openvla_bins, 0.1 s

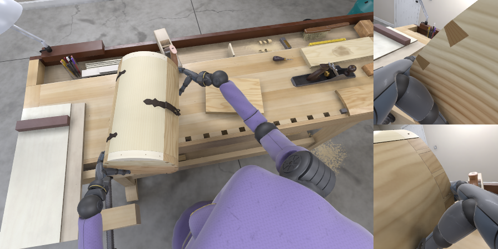R -49 -183 980, -78 50 38, -40 -86 31, 83, tips 17 -12 104, 26 95 106, 7 95 106. L -263 142 839, 58 -26 77, 74 55 -38, 83, tips 15 20 100, 26 -95 106, 7 -95 106. Camera 1901, 1 -41 -91

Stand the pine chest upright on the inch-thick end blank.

146 123 129 128 129 129 236 128 129 128 128 128 128 128 128 128 143 122 129 128 129 131 255 128 128 128 128 129 128 128 128 128
